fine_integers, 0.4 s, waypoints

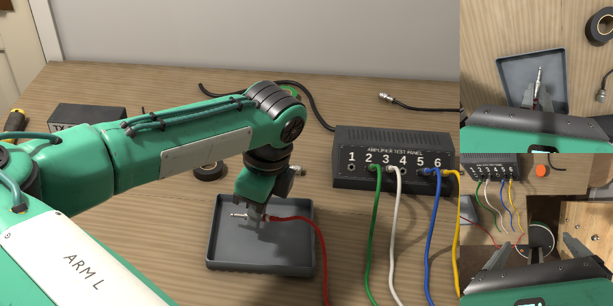R 488 -113 286, 0 0 -100, 0 -100 0, 110. L 590 281 49, 4 8 -100, 89 -45 0, 12. Camera 53 332 638, 76 -1 -65, -3 -100 -2
48845,-11350,28619,31401,-15,-36,11000,58969,28062,4856,-26356,-16155,-1128,1155

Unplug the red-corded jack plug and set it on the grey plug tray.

48819,-11364,28630,31405,-17,-24,11000,58915,28116,2598,-26363,-16149,-1181,0
